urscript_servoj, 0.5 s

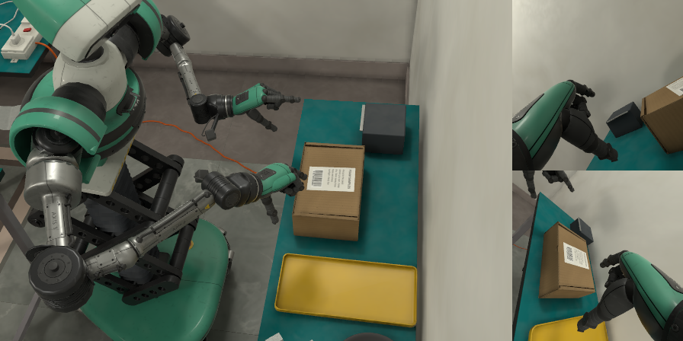R joints 75 72 -70 122 79 -35 -16, 513 -146 187, 38 11 -92, 44 85 28, 72, tips 15 -12 123, 15 105 124, 7 43 74, -10 41 66, -22 40 60. L joints 8 50 -50 135 -64 -73 89, 454 167 136, 82 14 -56, -55 -10 -83, 72, tips 15 13 123, 15 -106 124, 6 -44 74, -10 -41 66, -22 -39 59. Torso joints 212. Base. Camera 682 -970 1236, -18 64 -75, 98 17 -9
servoj([1.3111, 1.2633, -1.2259, 2.1365, 1.3729, -0.6141, -0.2745]) # right
rq_move(65) # right
set_thumb([0.015, -0.012, 0.123]) # right
set_index([0.015, 0.105, 0.124]) # right
set_middle([0.007, 0.043, 0.074]) # right
set_ring([-0.010, 0.041, 0.066]) # right
set_little([-0.022, 0.040, 0.060]) # right
servoj([0.1475, 0.8790, -0.8696, 2.3615, -1.1109, -1.2666, 1.5576]) # left
rq_move(63) # left
set_thumb([0.015, 0.013, 0.123]) # left
set_index([0.015, -0.106, 0.124]) # left
set_middle([0.006, -0.044, 0.074]) # left
set_ring([-0.010, -0.041, 0.066]) # left
set_little([-0.022, -0.039, 0.059]) # left
set_torso([0.212])
set_base([0.000, 0.000, 0.0000])

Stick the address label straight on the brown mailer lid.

halt
